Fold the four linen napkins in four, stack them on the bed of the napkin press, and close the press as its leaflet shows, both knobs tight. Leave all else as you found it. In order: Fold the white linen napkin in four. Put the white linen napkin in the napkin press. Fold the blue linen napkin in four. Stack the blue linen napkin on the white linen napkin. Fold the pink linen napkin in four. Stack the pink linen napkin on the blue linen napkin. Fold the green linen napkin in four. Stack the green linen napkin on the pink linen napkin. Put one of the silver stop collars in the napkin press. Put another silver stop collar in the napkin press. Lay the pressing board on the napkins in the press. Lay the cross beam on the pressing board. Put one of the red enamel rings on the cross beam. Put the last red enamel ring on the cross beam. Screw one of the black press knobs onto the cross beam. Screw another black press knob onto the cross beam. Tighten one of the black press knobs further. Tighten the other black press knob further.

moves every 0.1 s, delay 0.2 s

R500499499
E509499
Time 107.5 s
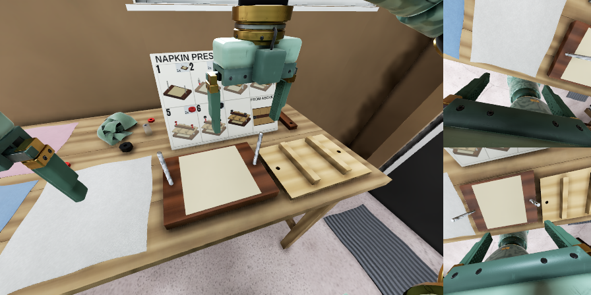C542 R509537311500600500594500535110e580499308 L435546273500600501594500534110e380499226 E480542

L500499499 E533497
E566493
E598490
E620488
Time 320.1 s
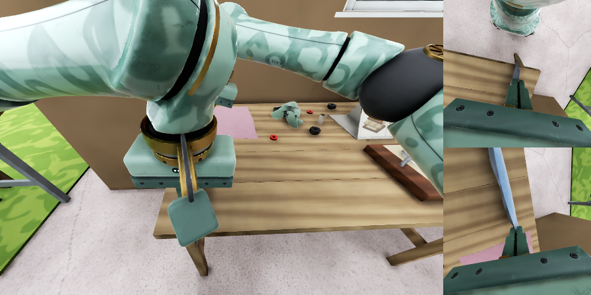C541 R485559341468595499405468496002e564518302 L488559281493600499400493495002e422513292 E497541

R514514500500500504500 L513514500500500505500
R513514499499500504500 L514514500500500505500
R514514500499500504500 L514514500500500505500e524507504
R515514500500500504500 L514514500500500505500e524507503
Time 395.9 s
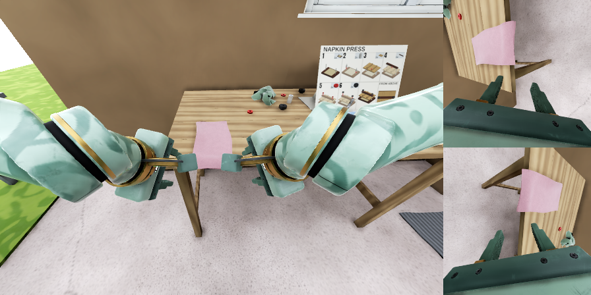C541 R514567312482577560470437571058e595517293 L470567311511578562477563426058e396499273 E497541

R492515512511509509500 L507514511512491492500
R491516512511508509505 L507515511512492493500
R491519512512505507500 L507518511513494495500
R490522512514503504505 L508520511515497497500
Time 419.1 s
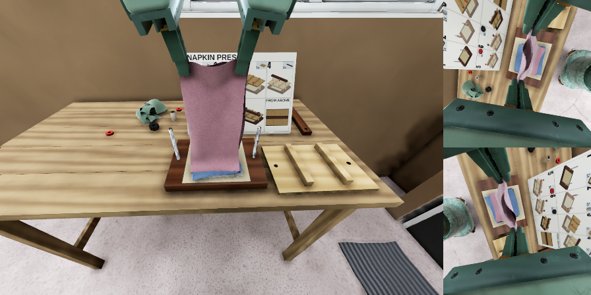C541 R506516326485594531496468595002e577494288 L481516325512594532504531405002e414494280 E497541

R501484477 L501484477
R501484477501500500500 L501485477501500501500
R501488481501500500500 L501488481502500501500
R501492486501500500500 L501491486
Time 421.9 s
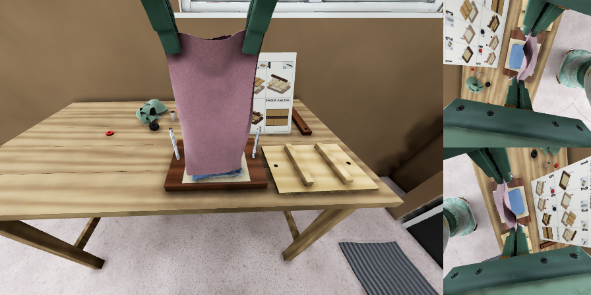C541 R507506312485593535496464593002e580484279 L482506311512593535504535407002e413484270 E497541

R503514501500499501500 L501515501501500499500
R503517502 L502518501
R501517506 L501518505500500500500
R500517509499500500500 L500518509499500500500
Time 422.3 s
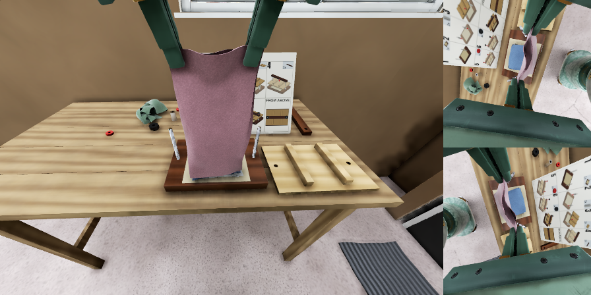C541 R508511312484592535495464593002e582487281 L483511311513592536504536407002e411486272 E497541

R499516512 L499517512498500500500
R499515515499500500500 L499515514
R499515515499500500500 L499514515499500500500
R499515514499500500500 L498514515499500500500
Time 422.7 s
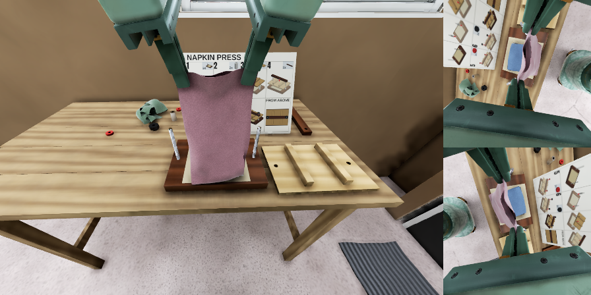C541 R507520318484593533495466594002e583493286 L483520317512593534504534406002e410492277 E497541

R498514515498500500500 L498514515499500500500
R498513515 L499514515499500500500
R499513515499500500500 L499514515498500500500
R499514515498500500500 L499514514498500500500
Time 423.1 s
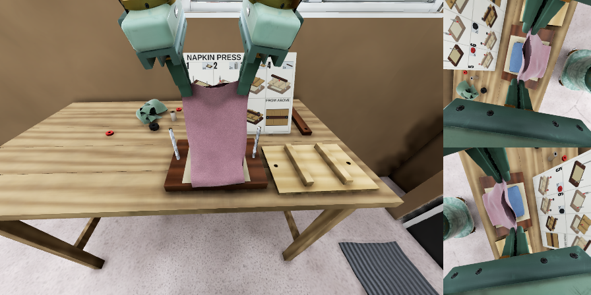C541 R507526325484594530495469595002e582498290 L482526324512594532504532405002e411497281 E497541

R498514515498500500500 L499513515498500500500
R498513515498500500500 L498513515498500500500
R499513515498500500500 L498514515498500499500
R499513515498500500500 L499513515498500499500
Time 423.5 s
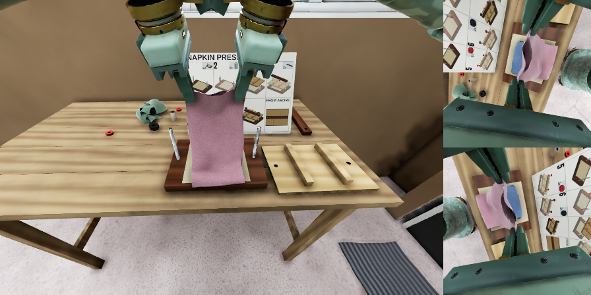C541 R506533332484595527495472596002e580503293 L481533331512595528504528404002e412503285 E497541

R498513515 L499513515498500500500
R498513516499500500500 L498513516498500500500
R499512516498500500500 L498512516498500500500
R499512516497500500500 L499512516498500500500
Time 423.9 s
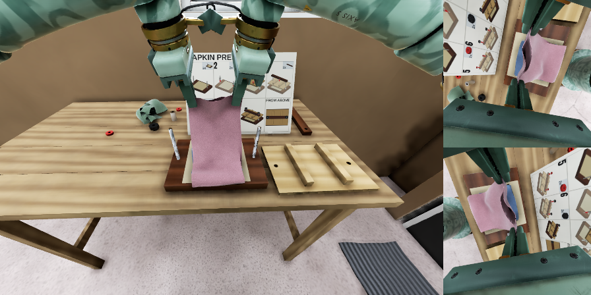C541 R505538338485596525495474597002e578507296 L481538337513596525504525403002e413506287 E497541

R499512515 L499512515498500500500
R498512516498500500500 L498512516498499500500
R498512516497500500500 L498512516498499500500
R498511516498500500500 L499511516498500500500
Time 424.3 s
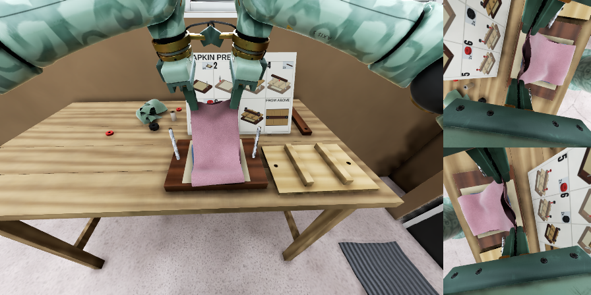C541 R505544346485597521495478598002e574512299 L480544345513597522504521402002e416511290 E497541

R499509513499500500500 L499509513498500500500
R499506508499500500500 L499506509
R500502503 L499502504500500500500
hold
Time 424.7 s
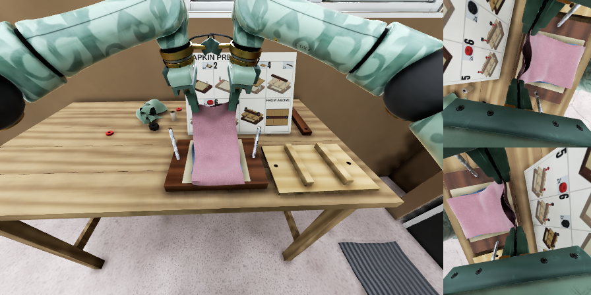C541 R504549353485597517495482598002e568516301 L479550352513597518505518402002e421516293 E497541

R500499499 L501499498
hold
hold
hold
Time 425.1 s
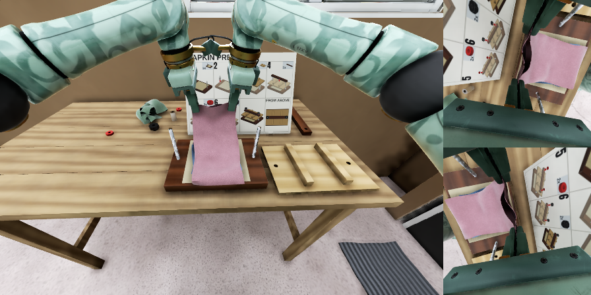C541 R504550353485597517495482598002e568516301 L479550352513597518505518402002e422516293 E497541

R500497502 L500498502
R500496504 L500496504
R499495507 L500495506
R499494509 L499493508
R499493509500501499500 L499493510
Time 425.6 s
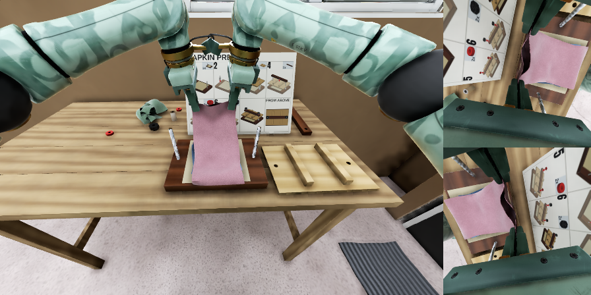C541 R504549354485597517495482598002e567516301 L479549353513597518505518402002e423516293 E497541

R500493508 L499493509500500500500
R500495507 L499494507
R500496505500500500500 L500496505500500500500
hold
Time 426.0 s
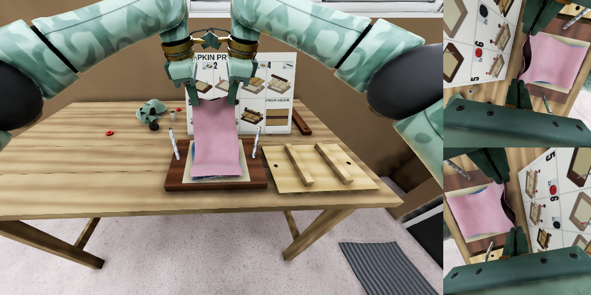C541 R504546358486598516496483598002e562515301 L479547357513598518505517402002e427515294 E497541

hold
L500499499
hold
L500499498
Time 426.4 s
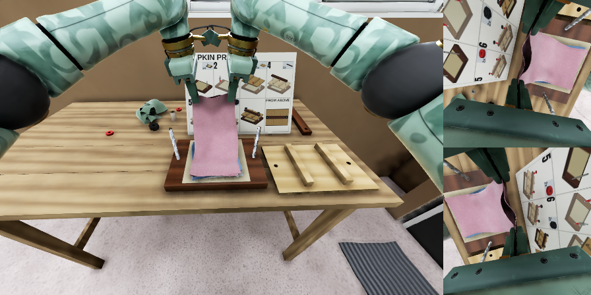C541 R503546360486598516496483598002e560515301 L479546359513598518505517402002e429515294 E497541

R500500495 L500499495
R499500490 L500499491
R500500485 L500500485
R501500482 L499501482
R500501481502500501500 L500501481501500500500
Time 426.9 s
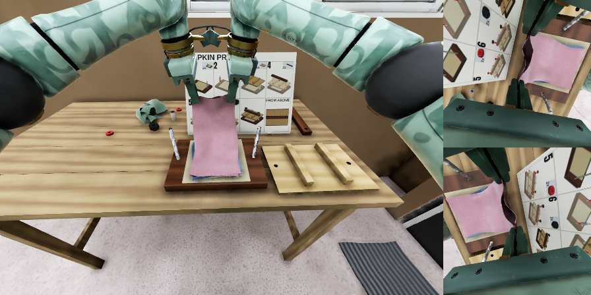C541 R503546357486598517496483598002e563514301 L479546356513597518505518402002e425514293 E497541

R500502480504500501500 L501501480504500500500
R501502479504499500500 L501502479505500500500
R501502480505499500500 L501503479505500500500
R500504481507500500500 L501504481507500500500
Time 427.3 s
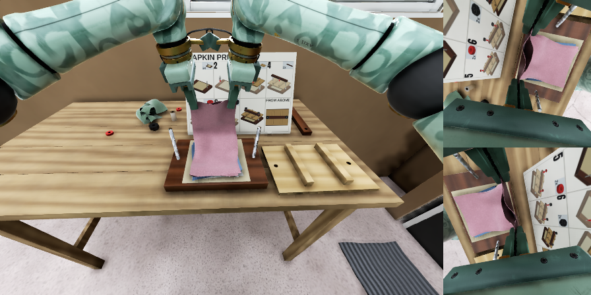C541 R504547349485596521496478597002e572514300 L479547348513597523505522403002e416514291 E497541

R501504481509500500500 L500504482509501500500
R501505482512500500500 L500505482511500501500
R501506483514500500500 L500506482514500501500
R501508483515500501500 L501507483515500501500
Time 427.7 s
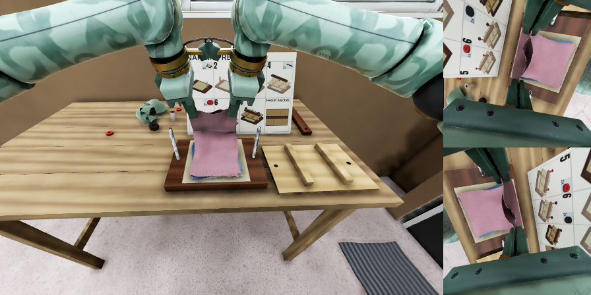C541 R504549341485593534496465594002e580514298 L479549340513593535504534406002e408515288 E497541

R501508483515500501500 L501509483515500501500
R501509484514500500500 L501510484514500501500
R500510484512500500500 L500510484513500500500
R500511485509500500500 L500510485509500500500
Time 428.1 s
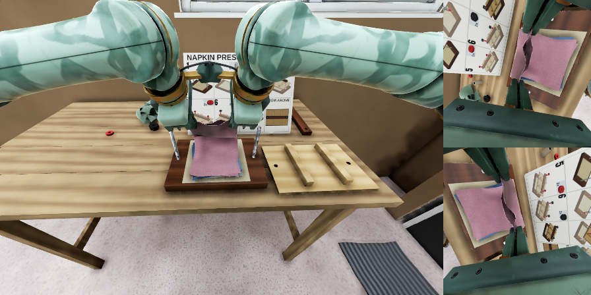C541 R504552333484582554496445583002e586516297 L480552332511583555504555417002e402516286 E497541

R501512486507500500500 L501512486506500501500
R501514487506500500500 L501514487505500501500
R501514487505500500500 L501514487505500500500
R500512489504500500500 L500511490505500500500
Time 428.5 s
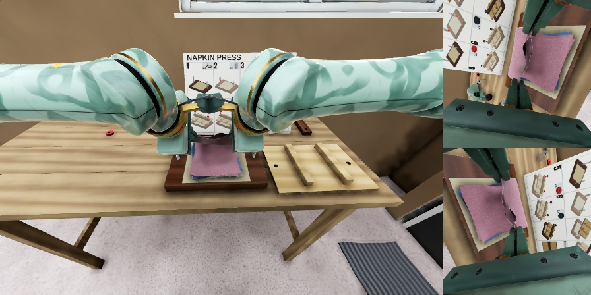C541 R505558327483574565497434575002e586517297 L480558326511575566504566425002e401518286 E497541

R500508493503500500500 L500508493
R500504496 L500504496501500500500
R500501499
hold
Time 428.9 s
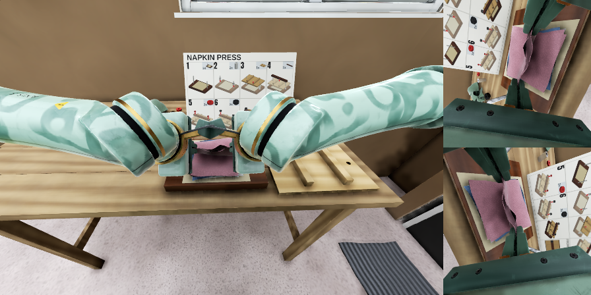C541 R505562323483570569497429571002e585518297 L480562322511571570504570429002e401519287 E497541

hold
L501500500501500500500
hold
R501500498 L500500498
R501501496 L500501496
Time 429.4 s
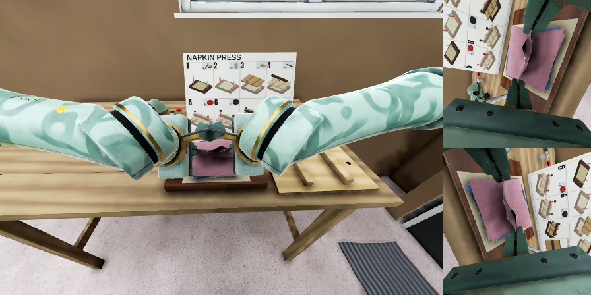C541 R505563323483570569497430571002e585518297 L480562322511570570504570429002e401519287 E497541

R501503494 L500503495
R501505492 L501506493501501501500
R501507491 L501507491
R501507491 L501508492
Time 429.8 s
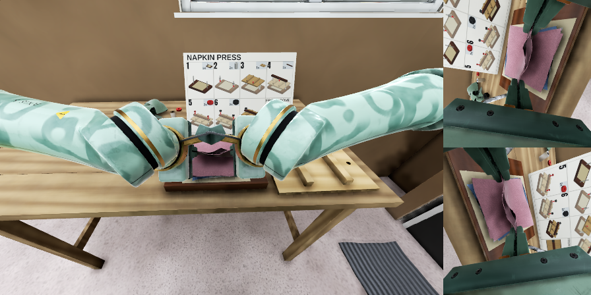C541 R505564322483570569497429571002e585518298 L480564321511570571503571429002e402520287 E497541

R501507492500501500500 L501508493
R501508493 L501508493500501500500
R501508494 L501508494
R501506495 L500506495
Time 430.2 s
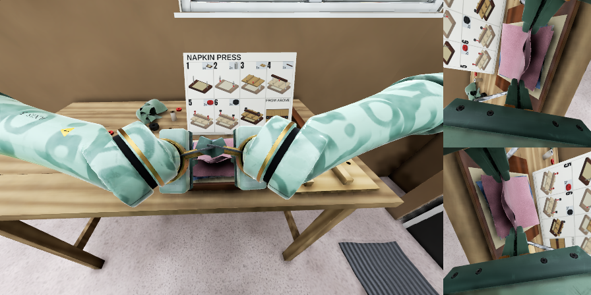C541 R506567318483570569497430571002e584519298 L481567317511570571502571430002e403521288 E497541

R500503497 L500503497
R500501498
hold
hold
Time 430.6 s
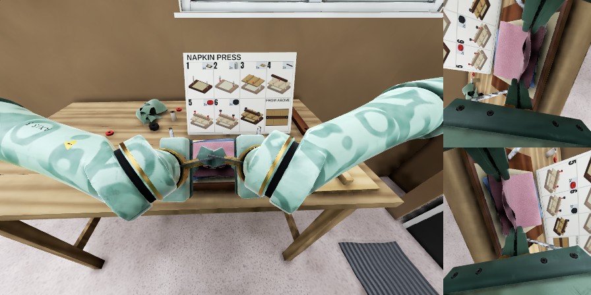C541 R506570317483570569498429571002e584519298 L481570316512570571502571430002e403522288 E497541

hold
R500499500500501500510 L500500499500500500510
L500499499
R500498499 L500498499499500500500
R500497498500500500509 L501497499499500500509
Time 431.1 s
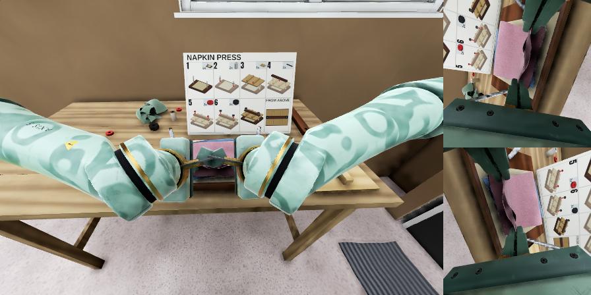C541 R506570317484570569498430571012e584519298 L481570316512570571502571430004e403522288 E497541

R500496498 L501496498499500500500
R500495497498500500505 L500494497498500500505
R501493490493500500500 L500492490493500500500
R502490483488500500503 L500490483488500500503
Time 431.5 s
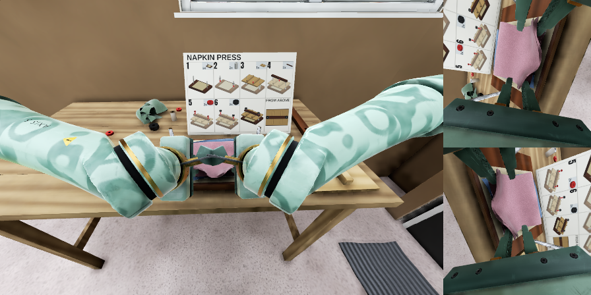C541 R506569316484571569498430571026e584517298 L481569315512571569502570428026e403520288 E497541

R503487484485500499500 L499487483485499500500
R503485487484499499500 L498485486484499500500
R504483492484499500500 L497483489484499499500
R505480495484499500504 L496481492484498499504
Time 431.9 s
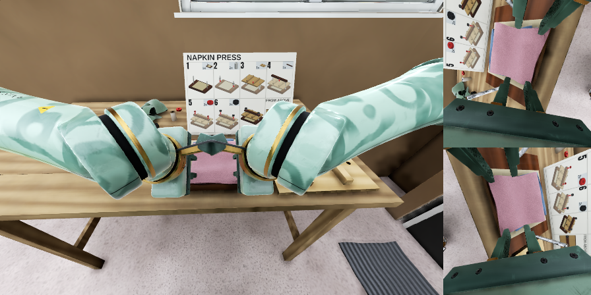C541 R507564310485583554497445583029e587512295 L481564309511583555503555417029e402513285 E497541

R505480496484498499500 L495480494484498499500
R506482497485497499503 L494482495485499500503
R507484499490494498500 L492484497489504502500
R507486500494489496500 L490485499493510504500
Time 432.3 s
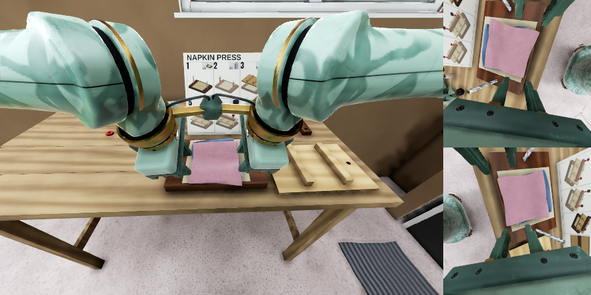C541 R509557308485593535495464593033e590510293 L479557306512593536505536407033e400510282 E497541

R508488502497486494500 L487486500496513506500
R509488503499486493504 L485487501498514507504
R510488503499486493500 L482488503498514506500
R510489504499485493500 L480488504498514506500
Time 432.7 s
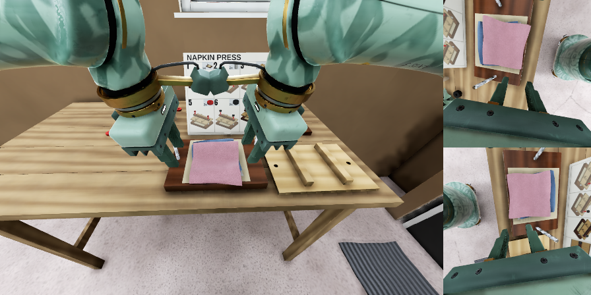C541 R513550308487597521476476594040e592508291 L474549306509597522489523403040e398507279 E497541

R510490506499485494500 L477490505498515507500
R512491506499486494505 L476490506498515507505
R513492507499486493500 L474490507498514506500
R513493508499486494500 L472491508498514506500
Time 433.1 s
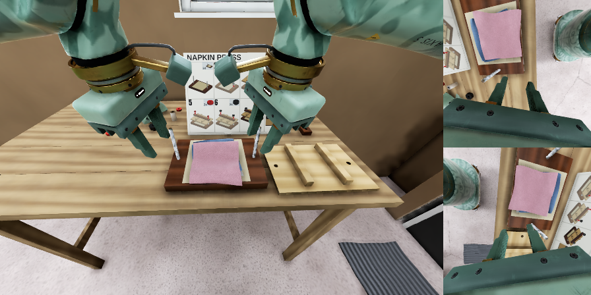C541 R517545311492598517453481586045e592508291 L464545308504598517465517408045e394507277 E497541

R510495508499489495500 L477494508499512505500
R508497506500492496500 L484496506499508504500
R504498502 L491498503
R501499500500499500500 L497499500
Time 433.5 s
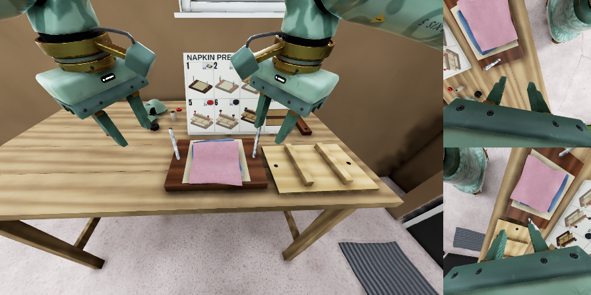C541 R522543314498599514436488576045e592508291 L453541311499599514446512416045e390509274 E497541

hold
hold
R498499502499504500500 L506500502499497499500
R495499504498507501494 L512500504499494498494
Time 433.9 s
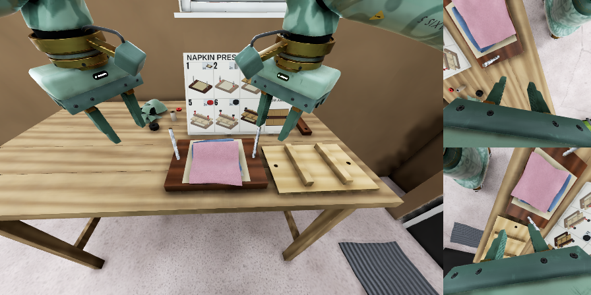C541 R523542315498599514434488574045e592508291 L452541312498599514445511417045e390509274 E497541

R492501505497511503500e493503505 L518501507498491497500
R491503506497514503494e493503505 L521503509497488496491
R490504507496515503500 L522505509496487496500
R489505507496515504496 L521506508496487496496
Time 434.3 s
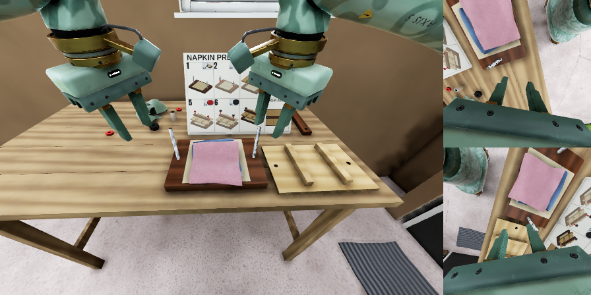C541 R520543317497599511445489583034e589508292 L458542315501599511455510411034e396507278 E497541

R490507506496515504500 L520508508497487496500
R491508506496515504495 L519508507497487496496
R490508505496514504500 L517509506497487495500
R490509505496515504496 L516511506497487495495
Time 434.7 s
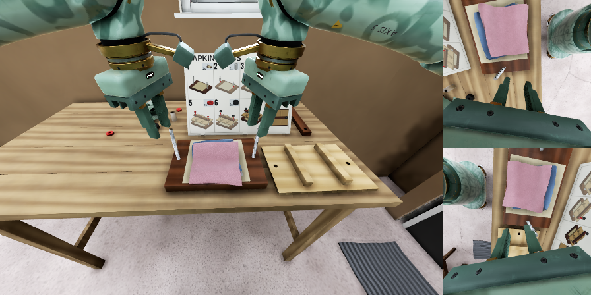C541 R516546320494600505466493594025e586509294 L467546319505600505474506404026e403508283 E497541

R490510505496515504500 L514512506496487496500
R490511504497514503497 L513512505497488496497
R490513504498510502500 L513514504498491496500
R489516504498506502497 L511517504499494498497
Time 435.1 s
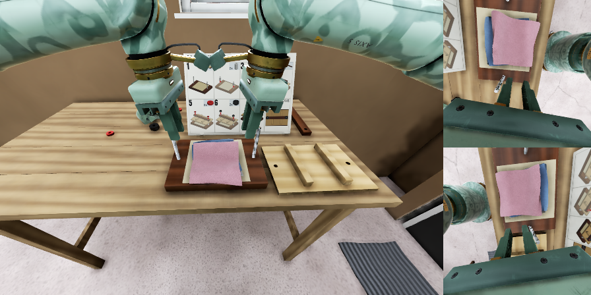C541 R511551323488599501489498599018e583511296 L474551322511599501495502400018e406511286 E497541

R490522504499503501500 L510522504
R491526503 L509526504
R492528501 L507527502500500499500
R495526500 L505526500
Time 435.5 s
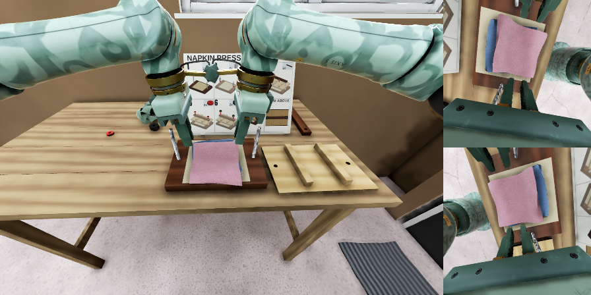C541 R507560325487599499497500600016e580517299 L479560324513599500503500400015e409516289 E497541

R498521499 L502521499
R499515499 L501514499
R500507499 L500507499
R500501499
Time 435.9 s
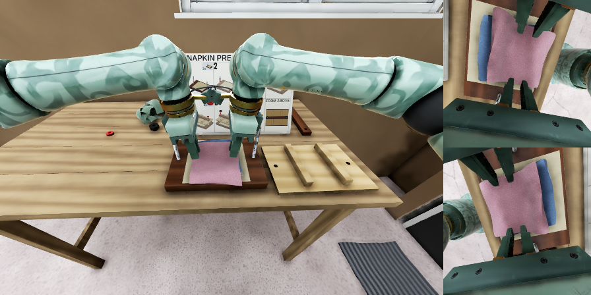C541 R505570325487599499497500600016e580523301 L481571324514599500503500400015e408522291 E497541

hold
hold
R500500500 L500500500
R500501500 L500501500
R500502499 L500502499
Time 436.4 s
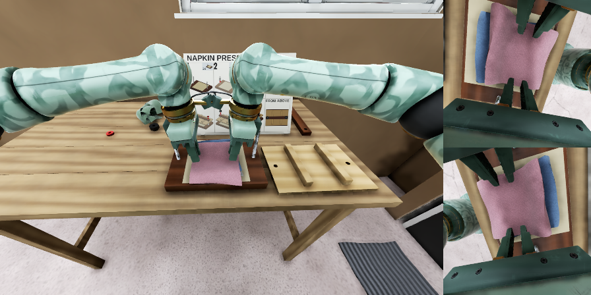C541 R505572325487599500497500600016e580523301 L481572324514599500503500400015e408523291 E497541

R500502499 L500502499
R500503499 L500503499
R500503499 L500503499
R500503500 L500503499
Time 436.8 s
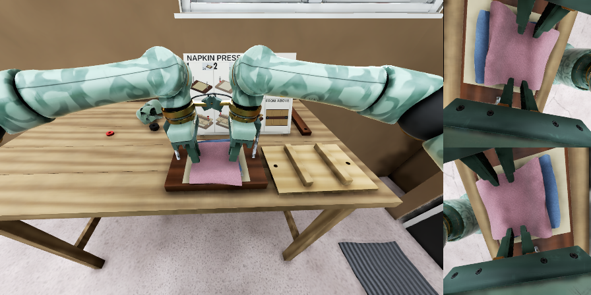C541 R505573325487599500497500600016e580524301 L481573325514599500503500400015e408524291 E497541

R500503500 L500503500
R500504499500500501500 L500503500
R500504499 L500503499
R500503499 L501504499
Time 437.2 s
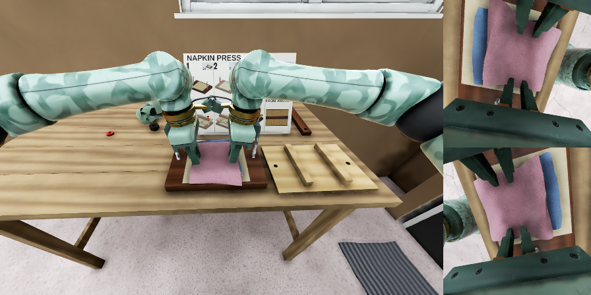C541 R505575325486599500497500600016e581526301 L481575325514599500503500400015e408525291 E497541

R499503499 L500504499
R500503499 L500503499
R500502499 L500502500
hold
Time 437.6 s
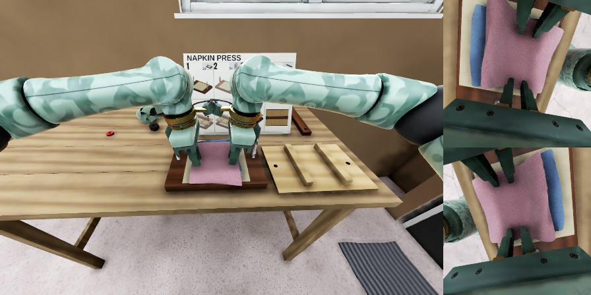C541 R504576325486599500497500600016e581527301 L481577324514599500503500400015e408526291 E497541

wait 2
R500500499
L500500499
R500500500
R500500500
R500500499500501500497 L500500499
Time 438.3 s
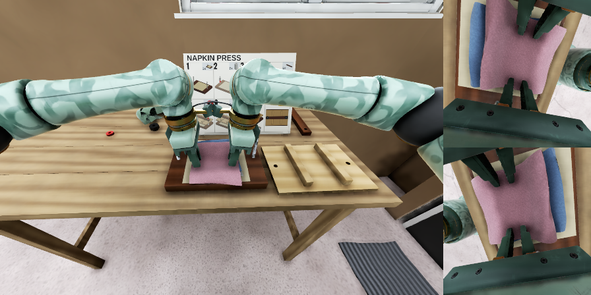C541 R504577325486599500497500600016e581527301 L481577325514599500503500400015e408526291 E497541

R500500499500501500496
L500500500
R500500500 L500500500
L500501499
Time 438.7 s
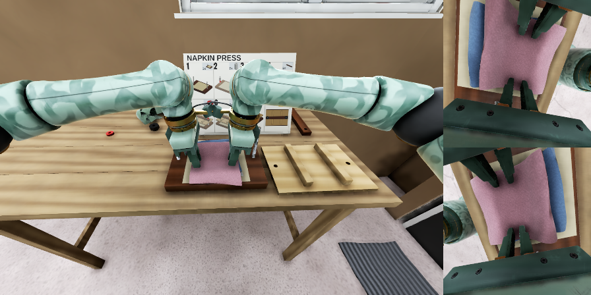C541 R504577325486599500498500600012e581527301 L481577324514599500503500400015e408526291 E497541

R500500499
R500500499
R500500499500500500503
hold
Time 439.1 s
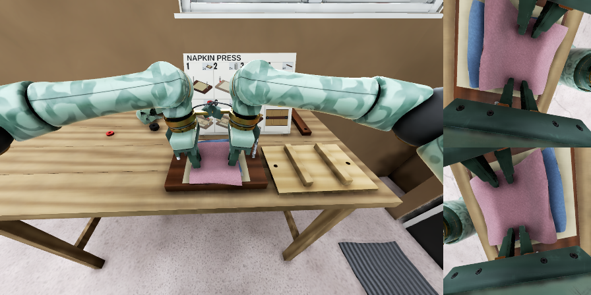C541 R504578325486599500498500600012e581527301 L481578324514599500503500400015e408527291 E497541

hold
R500499499500500500497
hold
hold
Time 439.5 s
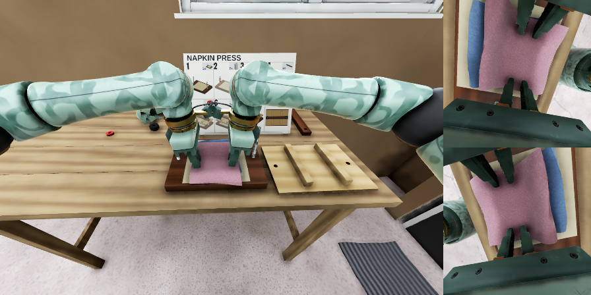C541 R504578325486599499498500600015e581527301 L481578324514599500503500400015e408527291 E497541

hold
R500500500
hold
R500500499500500500503 L501500499
hold
L500500500
R500500500501500500497 L500501500
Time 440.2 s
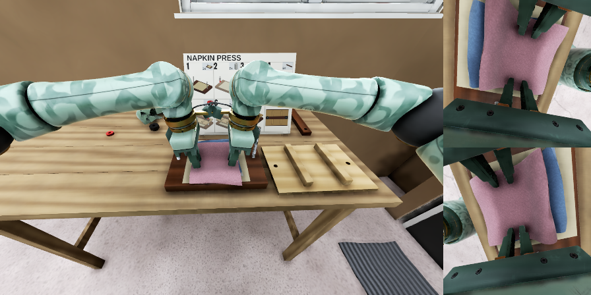C541 R504578325486599499498500600015e581527301 L481578324514599500503500400015e408527292 E497541

hold
R500500501 L500500501
R500500502 L500500502500499501497
R500500503 L500500503500500501496
